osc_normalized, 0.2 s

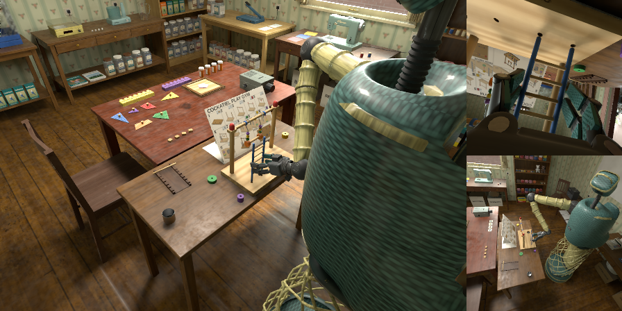R 552 -193 135, 91 0 -41, 0 100 0, 78. Base. Camera -87 604 977, 56 -55 -62, -70 -72 0

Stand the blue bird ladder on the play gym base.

[-0.003, -0.004, -0.037, 0.006, -0.004, 0.013, -0.23, 0.000, 0.000, 0.000]
